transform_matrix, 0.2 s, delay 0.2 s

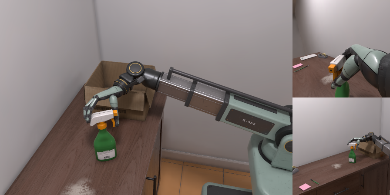R 710 142 187, -5 75 -66, 83 40 39, 86, tips 16 -9 124, 21 94 126, 4 90 126, -12 85 122. Camera 411 763 802, 17 -78 -61, -98 -21 0
matrix: -0.555 0.830 -0.055 0.710 0.524 0.400 0.752 0.142 0.646 0.389 -0.657 0.187; gripper: 0.086; thumb: 0.016 -0.009 0.124; index: 0.021 0.094 0.126; middle: 0.004 0.090 0.126; ring: -0.012 0.085 0.122

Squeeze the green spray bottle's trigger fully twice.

matrix: -0.561 0.826 -0.048 0.711 0.517 0.395 0.759 0.143 0.647 0.401 -0.649 0.186; gripper: 0.056; thumb: 0.018 0.028 0.125; index: 0.020 0.070 0.125; middle: 0.004 0.077 0.124; ring: -0.012 0.086 0.122
